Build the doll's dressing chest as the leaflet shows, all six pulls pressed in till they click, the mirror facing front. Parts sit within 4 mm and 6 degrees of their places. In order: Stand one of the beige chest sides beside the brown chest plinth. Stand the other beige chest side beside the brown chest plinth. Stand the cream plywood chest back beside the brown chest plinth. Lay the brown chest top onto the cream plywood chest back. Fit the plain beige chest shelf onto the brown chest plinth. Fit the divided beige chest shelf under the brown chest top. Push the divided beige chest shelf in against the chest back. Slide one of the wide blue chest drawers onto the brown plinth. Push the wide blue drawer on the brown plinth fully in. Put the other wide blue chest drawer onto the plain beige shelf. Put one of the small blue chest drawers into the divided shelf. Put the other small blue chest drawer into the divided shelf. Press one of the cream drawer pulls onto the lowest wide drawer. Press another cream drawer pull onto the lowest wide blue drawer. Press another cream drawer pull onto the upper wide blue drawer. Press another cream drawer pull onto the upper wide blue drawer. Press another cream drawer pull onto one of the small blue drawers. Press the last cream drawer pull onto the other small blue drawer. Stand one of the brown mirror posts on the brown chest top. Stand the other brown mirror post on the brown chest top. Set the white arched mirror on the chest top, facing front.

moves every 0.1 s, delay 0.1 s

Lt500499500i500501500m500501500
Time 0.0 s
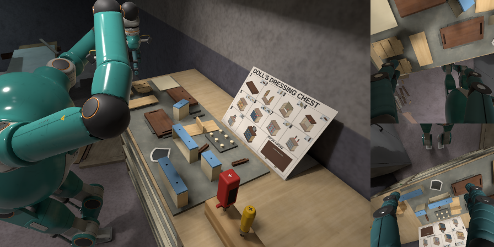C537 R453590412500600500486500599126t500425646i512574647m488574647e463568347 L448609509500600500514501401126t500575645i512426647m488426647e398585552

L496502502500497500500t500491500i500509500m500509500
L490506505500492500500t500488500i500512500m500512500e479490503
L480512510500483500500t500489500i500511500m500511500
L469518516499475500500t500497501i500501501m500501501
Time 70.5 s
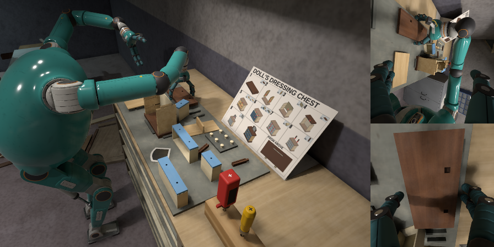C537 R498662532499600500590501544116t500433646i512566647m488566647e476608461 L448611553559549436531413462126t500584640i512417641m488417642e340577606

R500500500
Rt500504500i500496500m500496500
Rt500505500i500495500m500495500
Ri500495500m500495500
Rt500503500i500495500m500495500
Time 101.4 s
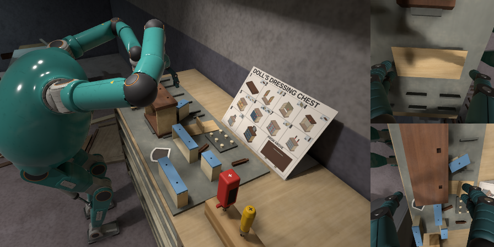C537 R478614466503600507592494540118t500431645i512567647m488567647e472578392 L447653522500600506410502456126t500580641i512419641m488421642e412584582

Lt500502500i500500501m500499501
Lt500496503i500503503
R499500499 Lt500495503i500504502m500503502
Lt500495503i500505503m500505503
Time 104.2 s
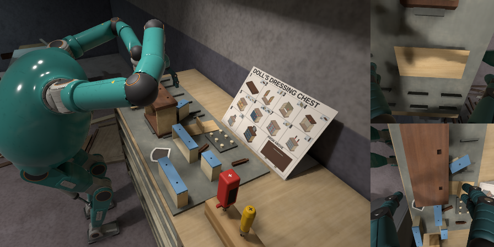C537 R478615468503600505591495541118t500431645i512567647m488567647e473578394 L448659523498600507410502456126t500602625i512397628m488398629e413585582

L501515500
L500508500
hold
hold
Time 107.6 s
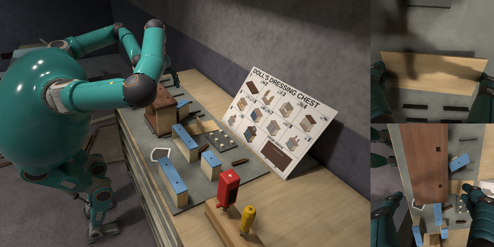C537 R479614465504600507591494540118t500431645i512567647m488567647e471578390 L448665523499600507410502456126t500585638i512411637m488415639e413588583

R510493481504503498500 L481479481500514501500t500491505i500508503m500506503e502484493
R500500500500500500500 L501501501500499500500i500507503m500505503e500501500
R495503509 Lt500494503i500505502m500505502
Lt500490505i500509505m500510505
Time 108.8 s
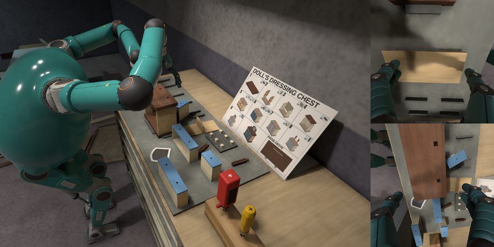C537 R480612463505600509592492539118t500431645i512567647m488567647e470578388 L447661522499600507409502459126t500582641i512420643m488421643e413587582

hold
hold
hold
hold
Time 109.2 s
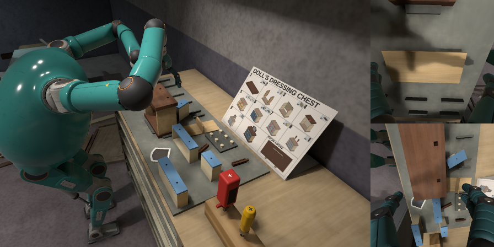C537 R480612463505600509592492539118t500431645i512567647m488567647e470578388 L447661522499600507409502459126t500602626i512398629m488398629e413587582

L500497500
L500490500
L500484500
L500482500
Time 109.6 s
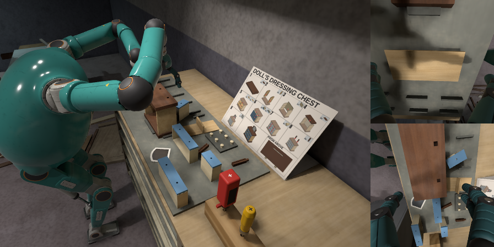C537 R480613463505600509592492539118t500431645i512567647m488567647e470578388 L447657522499600507409502459126t500602626i512398629m488398629e412585582

L500486500
L500493500
hold
hold
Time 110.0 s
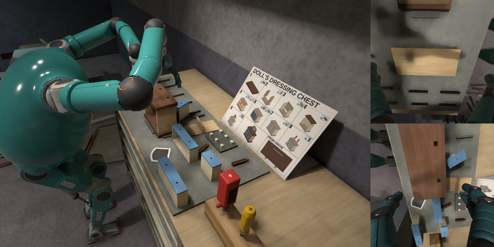C537 R480613463505600509592492539118t500431645i512567647m488567647e470578388 L447653522499600507409502459126t500602626i512397629m488398629e412583582

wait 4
L504503503
L507508505500499500500
L508515506500498500500
L508520505500498500500
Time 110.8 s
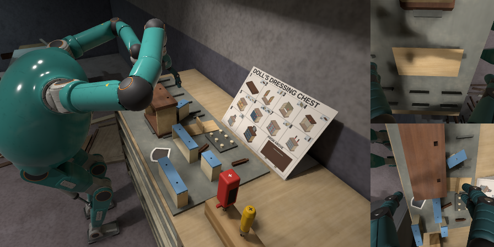C537 R480612463505600509592492539118t500431645i512567647m488567647e470578388 L449656523499600507409502458126t500602626i512397629m488398629e412586583

L505519503
L501515501
L500508500
hold
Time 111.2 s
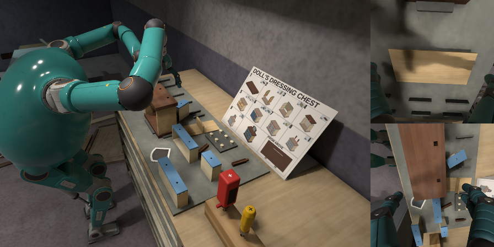C537 R480613463505600509592492539118t500431645i512567647m488567647e470578388 L450663524498600507410501457126t500602626i512397629m488398629e413589583

hold
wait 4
L500506500500499500500
L500513501
L500516501
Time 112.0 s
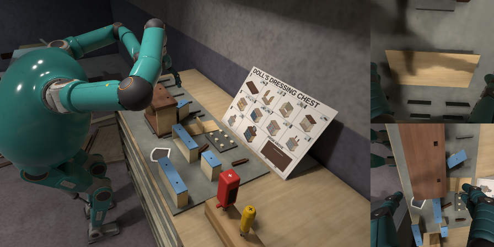C537 R480612463505600509592492539118t500431645i512567647m488567647e470578388 L450666524498600507410502456126t500602626i512397629m488398629e413591583

L500514500e503504497
L500508500
L500502500
R500500500
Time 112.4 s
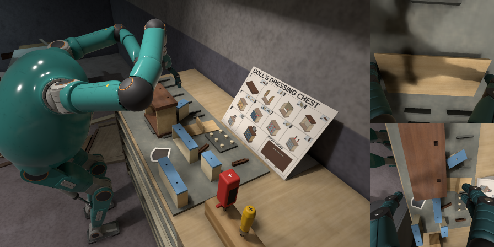C537 R480612463505600509592492539118t500431645i512567647m488567647e470578388 L450670524498600507410502456126t500602626i512397629m488398629e414592582

Lt500496504i500505503m500505503
Lt500495504i500506503m500506503
Lt500495504
Lt500494505i500504502m500504502
Li500506503m500506503
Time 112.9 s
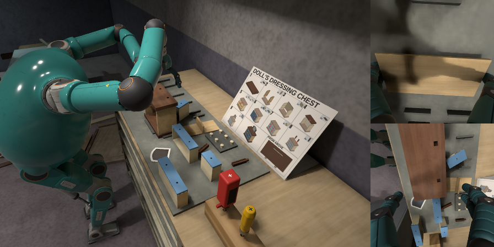C537 R480613463505600509592492539118t500431645i512567647m488567647e470578388 L450670524499600507410502456126t500596631i512404633m488405633e414592582

Lt500501499i500501500m500501500
Lt500497502i500503502m500503502
Lt500490506i500505503m500505503
Lt500485509i500508505m500508505
Lt500487508
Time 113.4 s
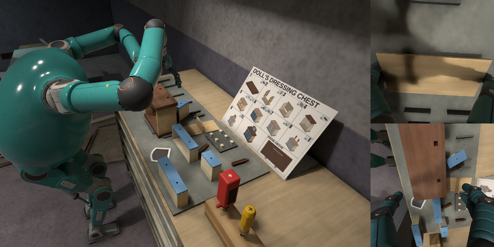C537 R480613463505600509592492539118t500431645i512567647m488567647e470578388 L450669524499600507410502456126t500595631i512406634m488407634e414592582

Lt500487508i500510506m500510506
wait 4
R501499498 L500498500
R502498496501500500500 L500494500
R504497493502501499500 L500485500
R505496490502502499500 L499478498500502500500
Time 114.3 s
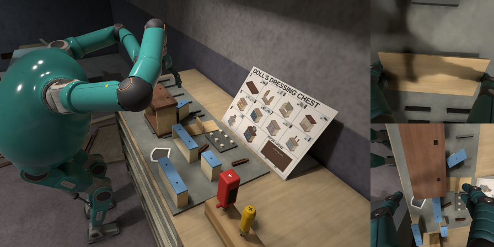C537 R481612462505599510592492539118t500431645i512567647m488567647e469578386 L450667524499600507410502456126t500592634i512408635m488409635e413590583

R507495486503502499500 L491476491500507500500t500490506i500510505m500509505
R508494484503502498500 L481478482500513500500t500492505i500508504m500508504
R499500500500500500500 L501501500500499500500t500507497i500498500m500498500
R496503508 Lt500505499i500498500m500499501
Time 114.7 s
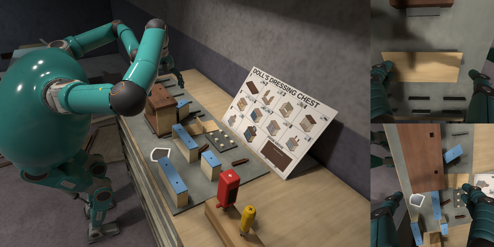C537 R483610457507599513593488535118t500431645i512567647m488567647e466578382 L446658520500600507406502466126t500579642i512420641m488420642e413587582

Lt500503500i500499501m500499501
Lt500498502i500503502m500504502
L499499499t500494504i500504503m500505503
Lt500494504i500505503m500505503
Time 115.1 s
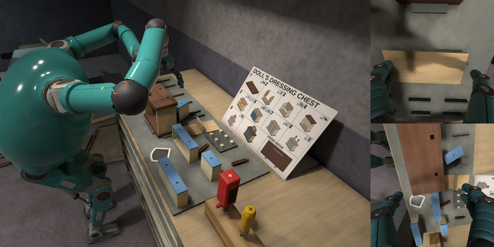C537 R482611459506599512592490537118t500431645i512567647m488567647e467578383 L449661523499600507409502459126t500583641i512418642m488419643e413588583

Lt500495503
Lt500511492i500490493m500489492
Lt500520484i500480487m500479486
Lt500522483i500477486m500477485
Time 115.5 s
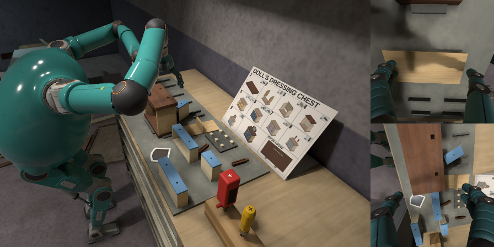C537 R482611459506599512592490537118t500431645i512567647m488567647e467578383 L449661523499600507409502459126t500584640i512417641m488418642e413588583

Li500485490
hold
hold
L500496500m500499499
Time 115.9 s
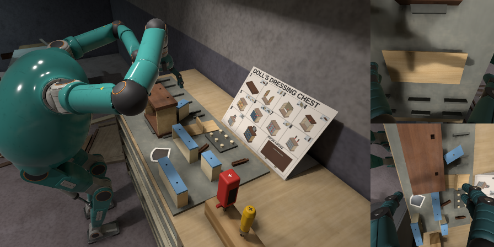C537 R482611459506599512592490537118t500431645i512567647m488567647e467578383 L449661523499600507409502459126t500602626i512399630m488399629e413588583

L500489500
L500484500
L500483500
L500486500
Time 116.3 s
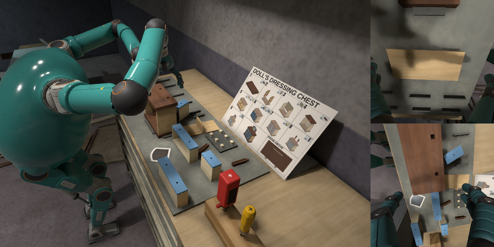C537 R482611459506599512592490537118t500431645i512567647m488567647e467578383 L449656523499600507409502459126t500602626i512398629m488399629e412585583

hold
hold
hold
hold
hold
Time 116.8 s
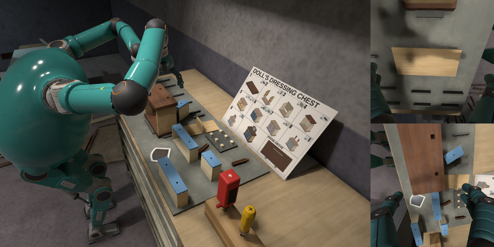C537 R482611459506599512592490537118t500431645i512567647m488567647e467578383 L449654523499600507409502459126t500602626i512398629m488399629e412584583

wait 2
L503503502
L507508505500499500500
L508515506
L507519505500499500500
L504518503e502508500
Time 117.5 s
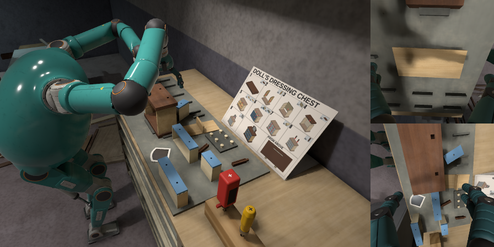C537 R482611459506599512592490537118t500431645i512567647m488567647e467578383 L451658525499600507409502458126t500602626i512398629m488399629e413588583

L501514501e501504500
L500507500
hold
L500501500
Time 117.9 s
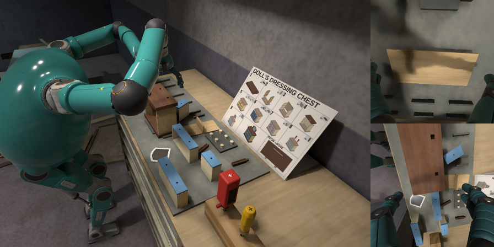C537 R482611459506599512592490537118t500431645i512567647m488567647e467578383 L452663525499600507409502458126t500602626i512398629m488399629e413589583

hold
L500500500
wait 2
L500506500
L500513500
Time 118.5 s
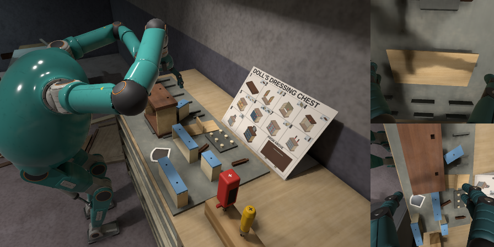C537 R482611459506599512592490537118t500431645i512567647m488567647e467578383 L452663525499600507409502458126t500602626i512398629m488399629e413589583

L500516500
L500514500
L500508500500499500500
hold
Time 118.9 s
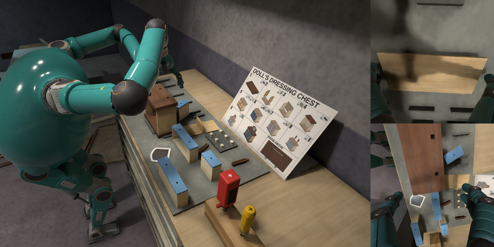C537 R482611459506599512592490537118t500431645i512567647m488567647e467578383 L452669525499600507409502458126t500602626i512398629m488399629e414593583

hold
Lt500496503i500505503m500505503
Lt500495504m500506503
Lt500495504i500506503m500506503
Lt500495504i500506503m500506503
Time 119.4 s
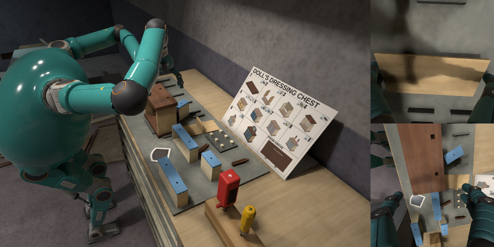C537 R482611459506599512592490537118t500431645i512567647m488567647e467578383 L452670525499600507410502457126t500598629i512403632m488405633e414593583

Lt500495504i500506503m500501500
L500501500t500498501i500501500m500502501
Lt500494504i500503502m500505503
Lt500489507i500507504m500509505
Lt500487508i500508505m500510506
Lt500487508i500509505m500511506
Li500509506
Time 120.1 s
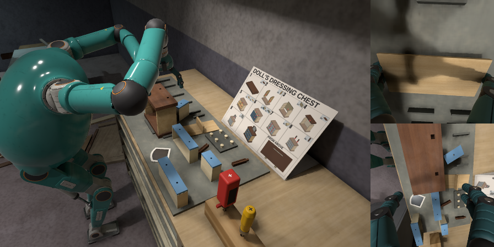C537 R482611459506599512592490537118t500431645i512567647m488567647e467578383 L452669525499600507410502457126t500595631i512407634m488408634e414593583

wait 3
L500501501
R501499499 L500498501
R502499497 L500494500
R502498495501501499500 L500484500
R502498494 L500476500
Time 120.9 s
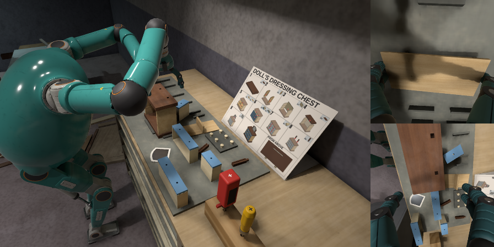C537 R483611458507599512593489536118t500431645i512567647m488567647e466578382 L452666525499600507410502457126t500588635i512412638m488414638e413591583

R503497493502501499500 L500468499t500491506i500509504m500508505
R505497492502501499500 L500461498t500493504i500508503m500507504
R500500500500500500500 L500502500t500504499i500501502m500498500
Lt500504499m500498500
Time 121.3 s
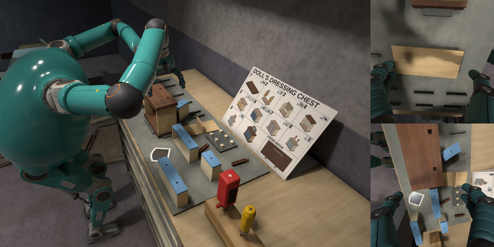C537 R484609456508599514593488535118t500431645i512567647m488567647e464578380 L452656525499600507410502457126t500581640i512420642m488421642e412586583

Lt500504500i500498501m500498501
Lt500499502i500504503
Lt500495504i500507504m500503503
Lt500492505i500508504m500507504
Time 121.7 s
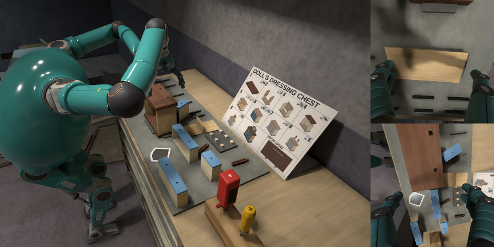C537 R483610456507599514593488535118t500431645i512567647m488567647e465578380 L452660525499600507410502457126t500583641i512421644m488419643e413588583

Lt500493504i500507503m500508504
L500500500t500507494i500490493m500492494
Lt500518487i500479487m500480487
Lt500523482i500473483m500474483
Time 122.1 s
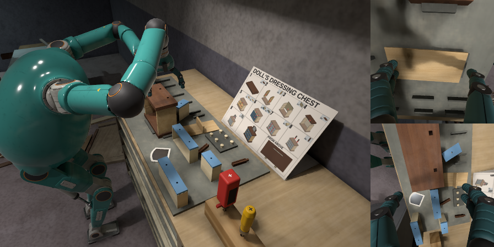C537 R483610457507599514593488535118t500431645i512567647m488567647e465578380 L452660525499600507410502457126t500586639i512416641m488416641e413588583

hold
hold
hold
L500496500
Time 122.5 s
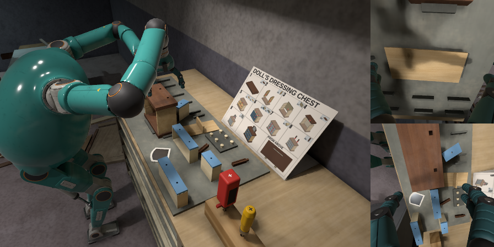C537 R483610457507599514593488535118t500431645i512567647m488567647e465578380 L452660525499600507410502457126t500602626i512398629m488398629e413588583

L500489500
L500484500
L500483500
L500487501
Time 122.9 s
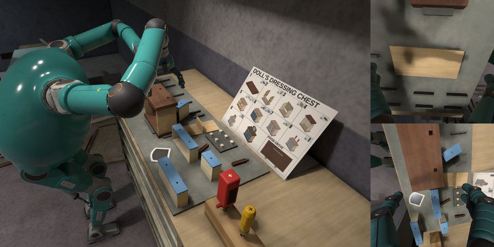C537 R483610457507599514593488535118t500431645i512567647m488567647e465578380 L452654525499600507410502457126t500602626i512398629m488398629e412585583

L500493500
hold
hold
hold
hold
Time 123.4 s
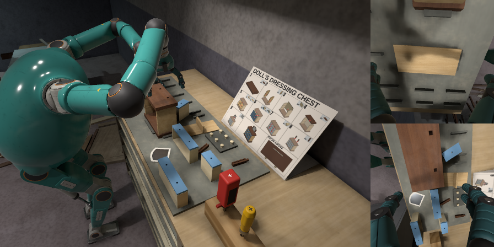C537 R483610457507599514593488535118t500431645i512567647m488567647e465578380 L452652525499600507410502457126t500602626i512398629m488398629e412584583

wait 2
L501493501500494499500t500492508i500510506m500510506
L502484502499487499500t500488510i500513508m500513508
L502476502499481499500t500488510i500512507m500513508e495483499
L502472502499476499500t500486510i500511507m500512508
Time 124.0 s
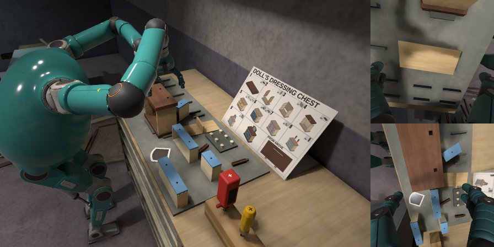C537 R483610457507599514593488535118t500431645i512567647m488567647e465578380 L452646526499600506418502443126t500592634i512409636m488409636e410581583

L503469503499473499500t500487508i500512508m500513508
L503470503499471499500t500487508i500512508m500512508
L503476503499467498500t500489505i500512507m500511506
L503486502499463498500t500492503i500512504m500510504
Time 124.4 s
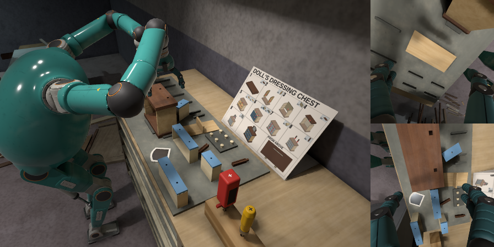C537 R483610457507599514593488535118t500431645i512567647m488567647e465578380 L454634527499600504451503413126t500577644i512422644m488422644e408574583

L502502502499461499500t500493501i500512502m500511502e496494501
L502518501498461499500t500496501i500512501m500512501
L501532501498461499500t500497500i500513500m500512500
L501541500499462499500t500495500i500510500m500511500
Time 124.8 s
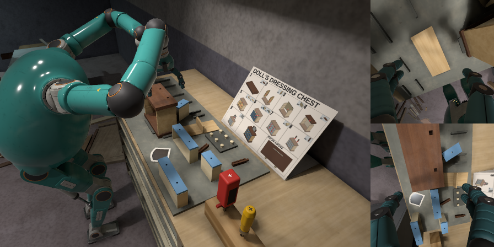C537 R483610457507599514593488535118t500431645i512567647m488567647e465578380 L455640528500600501507501400116t500570646i512437647m488437647e407574584

L500542499499468499500t500490500i500505500m500505500
L500537499499477499500t500490500i500503500m500503500e504514502
L500529500499487500500t500497500i500502500m500502500e503510501
L500521500t500498502i500507501m500507501
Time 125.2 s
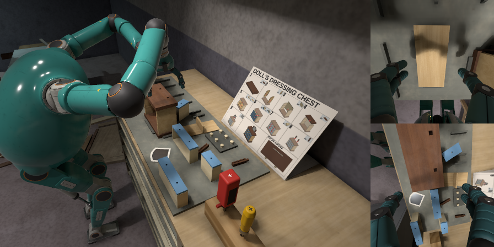C537 R483610457507599514593488535118t500431645i512567647m488567647e465579380 L455656527500600500541500409100t500560646i512443646m488443647e409580584

L500511500t500498500i500501500m500501500
Lt500498500i500501500m500501500
Lt500492500i500504500m500504500
Lt500499500i500499500m500499500
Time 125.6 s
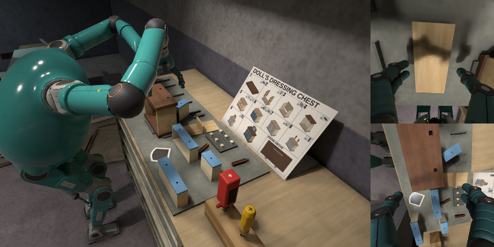C537 R483610457507599514593488535118t500431645i512567647m488567647e465579380 L454659527500600499542500409094t500558646i512446647m488446647e410582584

Lt500499499i500498500m500498500
Li500496500
hold
hold
L500507500
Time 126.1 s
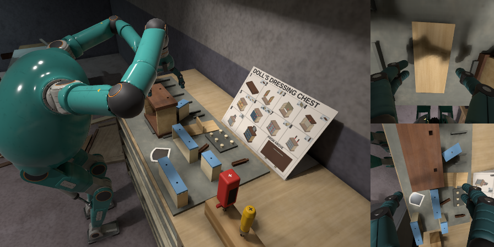C537 R483610457507599514593488535118t500431645i512567647m488567647e465579380 L454659527500600499541500409095t500557645i512444647m488445647e410582584

L501513500
L500516500
L500514500
L500509500
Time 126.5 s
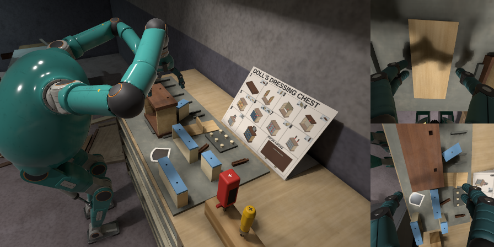C537 R483610457507599514593488535118t500431645i512567647m488567647e465579380 L455665527500600499541500409095t500557645i512444647m488445647e411585584

hold
hold
Lt500494500i500503500m500503500
Lt500493500i500504500m500504500
Li500504500
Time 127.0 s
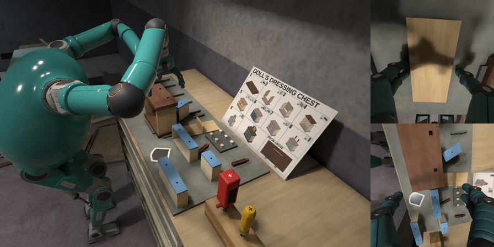C537 R483610457507599514593488535118t500431645i512567647m488567647e465579380 L455666527500600499541500409089t500552645i512446647m488447647e411586584

Lt500498500i500504500m500504500
Li500504500m500504500
Lt500499500i500504500m500504500
Lt500498500i500505500m500504500
Lt500497500i500505500m500504500
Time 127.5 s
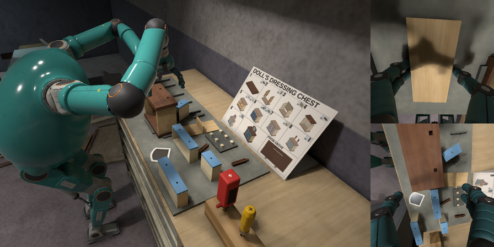C537 R483610457507599514593488535118t500431645i512567647m488567647e465579380 L455666527500600499541500409082t500550645i512451647m488451647e411586584

Lt500497500i500505500m500504500
Lt500502500i500500499m500505500
Lt500500501i500501500m500501500
Lt500495500i500503500m500502500
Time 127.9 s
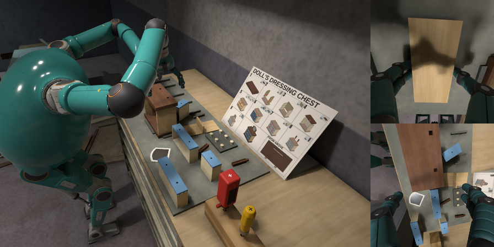C537 R483610457507599514593488535118t500431645i512567647m488567647e465579380 L455666527500600499541500409079t500550645i512454646m488455647e411586584

Lt500490500i500506500m500504500
Lt500489500i500508500m500506500
Lt500490500m500507500
Lt500489500i500510500m500509500
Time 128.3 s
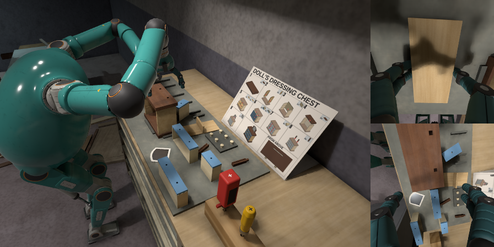C537 R483610457507599514593488535118t500431645i512567647m488567647e465579380 L455666527500600499541500409070t500545646i512457647m488457647e411586584

L500497500t500490499i500509499m500510499
L500493500t500490498i500508499m500510499
L500486500t500489498i500508499
L500479500t500492499i500507500m500508499
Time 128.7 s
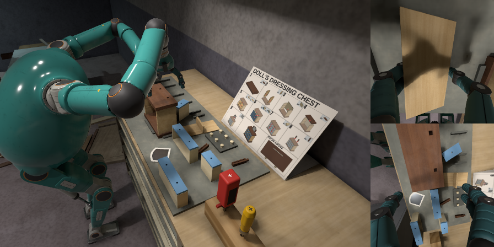C537 R483610457507599514593488535118t500431645i512567647m488567647e465579380 L455664527500600499541500409051t500535645i512466646m488467646e410584584

L500468500t500493499i500508499m500508499
L500458500t500493499i500508499m500508499
L500502500t500493499i500508499m500507499
Lt500494500i500506500m500506500
